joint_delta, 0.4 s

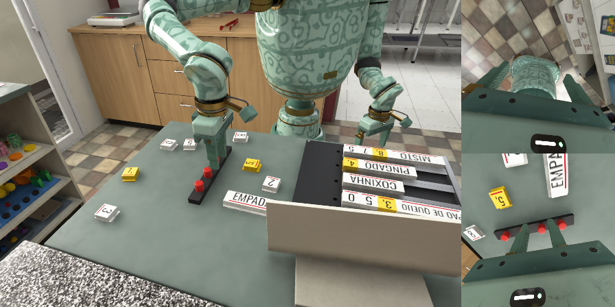R joints 74 86 -81 95 114 -91 -9, 395 -535 931, 1 0 -100, 71 -70 1, 38. L joints 12 -1 -37 96 47 -127 82, 345 44 734, 0 0 -100, 0 -100 0, 110. Torso joints 342. Base. Camera 880 -706 1312, -75 31 -58, 42 91 -6

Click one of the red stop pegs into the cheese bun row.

R487536498498506518455500 B500500500
